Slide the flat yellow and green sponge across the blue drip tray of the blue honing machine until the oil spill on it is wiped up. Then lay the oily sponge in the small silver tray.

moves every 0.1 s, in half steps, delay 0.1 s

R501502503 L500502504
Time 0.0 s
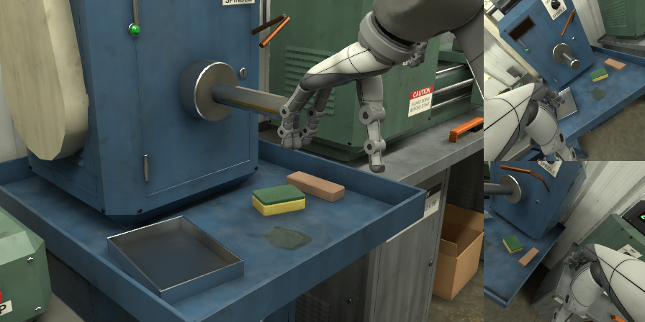C521 R596548512500600500429500571104t509490633i525612635m507613635r489613631e669502565 L530557411500600500571500429103t509510633i525388635m507387635r489387631e579567340

L501506512
L503516523499502502500
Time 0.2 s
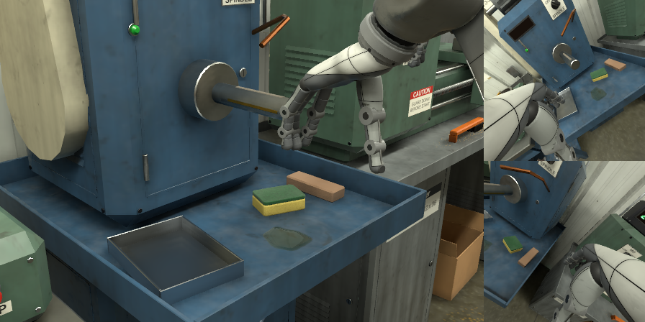C521 R596548512500600500429500571104t509490633i525612635m507613635r489613631e669502565 L530557411500600500571500429103t509510633i525388635m507387635r489387631e579567340

L505530542t500497501i500502501m500501500r500501500
L509544561501504503500t500492502i500504501m500502500r500502500
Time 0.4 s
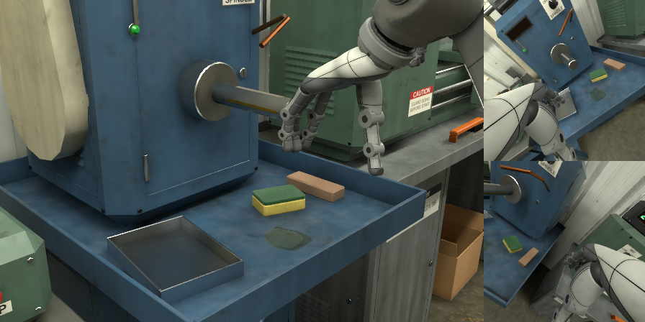C521 R596548512500600500429499571104t509490633i525612635m507613635r489613631e669501565 L531560414500600500570500429103t509510633i525388635m507387635r489387631e578567340

L512554576502506505500t500499500i500501500m500501500r500502500
L511560582501506507500t500494501i500502500m500503500r500503500
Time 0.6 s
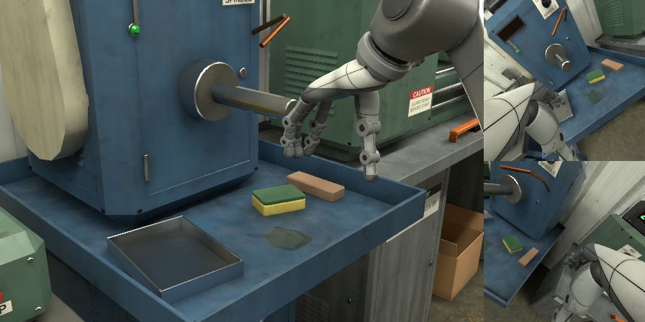C521 R596548512500600501429499571104t509490633i525612635m507613635r489613631e669501564 L532565421498600500569501428098t509505634i525393636m506389635r489388631e578567341

L509560586501506507500t500502499i500495499m500502500r500502500
L509560587502508505500t500499500m500501500r500502500
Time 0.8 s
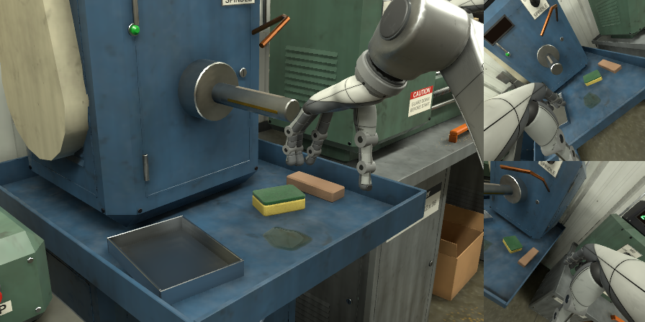C521 R596548512500600501429499571104t509490633i525612635m507613635r489613631e669501564 L533571430496600500568502426095t510504634i524396637m506390635r489390631e577567342

L508558589502508505500t500493501i500498499m500502500
L505556590504510506500t500501500i500497499r500501500
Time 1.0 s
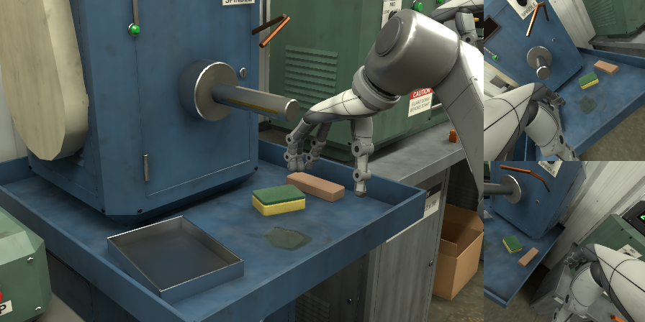C521 R596548512500600501429499571104t509490633i525612635m507613635r489613631e669501564 L533578439494600500565503424097t510505634i524392636m506391635r489391631e575565343

L501554595503510508500t500501499i500500499m500502500r500502500
L498554596503510508500i501497498m500502500
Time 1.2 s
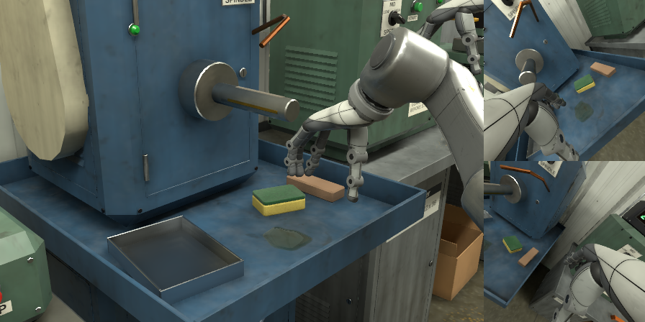C521 R596548512500600501429499571104t509490633i525612635m507613635r489613631e669501564 L534584448492600500563505422093t510503635i524394637m506392635r489391631e572561346

L493550598506512507500t500500499m500502500r500502500e461508546
L488544598506514507500t500499500m500502500r500502500e453556560
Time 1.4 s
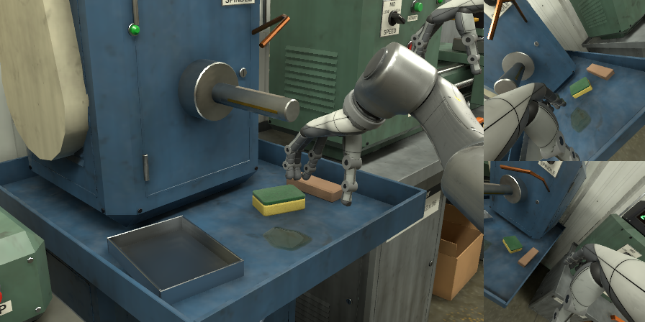C521 R596548512500600501429499571104t509490633i525612635m507613635r489613631e669501564 L533589457489599500560507420093t510504634i525396637m506393635r489393631e567554351

L485542601506514507500t500498500i500496498m500502500r500502500
L480538601506512505500t500497501i500492498m500501500r500503500
